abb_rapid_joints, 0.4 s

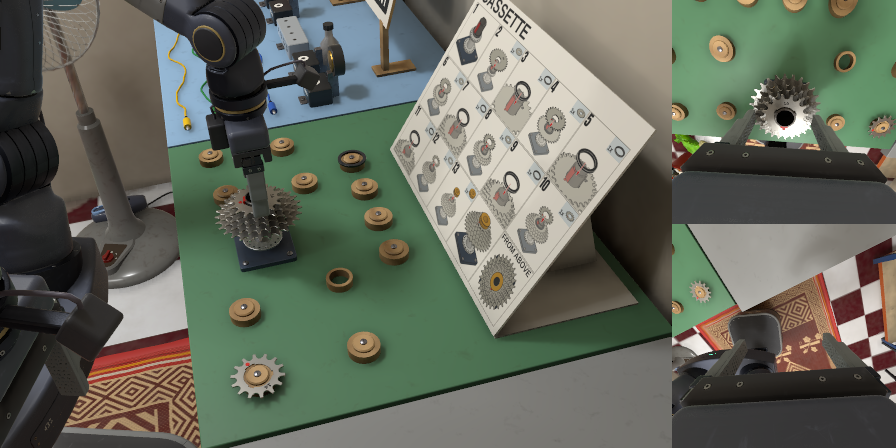R joints -2 0 2 89 -20 92 4, 373 -297 246, 0 0 -100, 0 -100 0, 110. L joints -13 15 -1 105 -21 66 41, 411 190 105, 0 0 -100, 34 -94 0, 81. Torso joints 408. Base. Camera 634 -540 665, -12 76 -64, 99 10 -7
T_ROB_R: MoveAbsJ [-2.2,0.0,2.0,89.5,-20.0,91.9,3.7], vmax, fine, tool0;
T_ROB_R: g_MoveTo 110.0;
T_ROB_L: MoveAbsJ [-13.1,14.9,-1.4,104.9,-21.0,65.9,41.4], vmax, fine, tool0;
T_ROB_L: g_MoveTo 81.2;
Set_torso [407.7];
Set_base [0.0,0.0,0.0];

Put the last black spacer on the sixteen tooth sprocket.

T_ROB_L: MoveAbsJ [-6.9,15.8,-4.0,94.0,-19.8,72.4,29.4], vmax, fine, tool0;
T_ROB_L: g_MoveTo 58.2;
Set_base [-0.1,-0.1,0.0];
